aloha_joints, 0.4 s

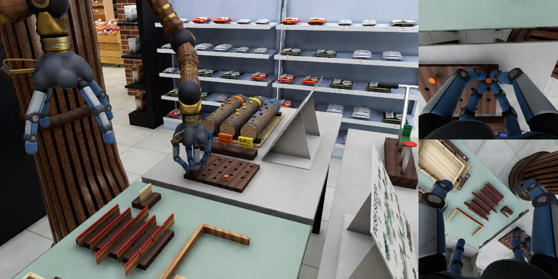R joints 91 60 -102 125 59 -97 -55, 474 -423 339, 0 0 -100, 0 100 0, 195, tips 0 -110 179, 109 0 179, 0 109 179, -109 0 179. L joints 31 31 -94 80 31 -80 105, 532 -5 42, 0 0 -100, -68 -73 0, 18, tips 0 19 179, 19 0 179, 0 -18 179, -19 0 179. Torso joints 642. Base. Camera 1100 -882 621, -45 79 -41, 87 48 -2
[0.539, 0.542, -1.644, 1.404, 0.548, -1.390, 1.825, 0.09, 0.000, 0.019, 0.179, 0.019, 0.000, 0.179, 0.000, -0.018, 0.179, -0.019, 0.000, 0.179, 1.595, 1.054, -1.787, 2.181, 1.026, -1.701, -0.963, 1.00, 0.000, -0.110, 0.179, 0.109, 0.000, 0.179, 0.000, 0.109, 0.179, -0.109, 0.000, 0.179, 0.642, 0.000, 0.000, 0.000]

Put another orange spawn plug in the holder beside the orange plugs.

[0.543, 0.540, -1.647, 1.404, 0.545, -1.387, 1.824, 0.00, 0.000, 0.014, 0.179, 0.011, 0.000, 0.179, 0.000, -0.011, 0.179, -0.013, 0.000, 0.179, 1.595, 1.054, -1.787, 2.181, 1.026, -1.701, -0.964, 1.00, 0.000, -0.110, 0.179, 0.109, 0.000, 0.179, 0.000, 0.109, 0.179, -0.109, 0.000, 0.179, 0.642, 0.000, 0.000, 0.000]
